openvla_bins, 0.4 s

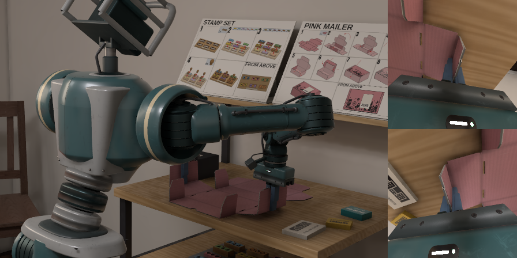R 220 218 1786, -5 98 22, -70 -19 69, 2. L -36 166 2041, 1 99 16, -70 -11 70, 2. Base. Camera 567, 2 -98 -18

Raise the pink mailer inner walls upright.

107 90 142 128 128 128 0 149 99 100 128 128 128 0 128 128 128
